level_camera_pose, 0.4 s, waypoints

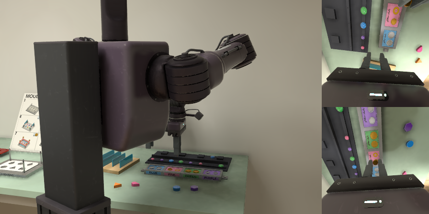R 59 400 1246, 1 100 0, -28 0 -96, 16. L -51 400 1334, 0 100 0, -27 0 -96, 26. Base. Camera 497, 0 18 98, 100 1 0
R515600562501600500472500404016 L487600584500600500473500404026 B500500500

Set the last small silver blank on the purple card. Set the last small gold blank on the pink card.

R514603562501600500472500404012
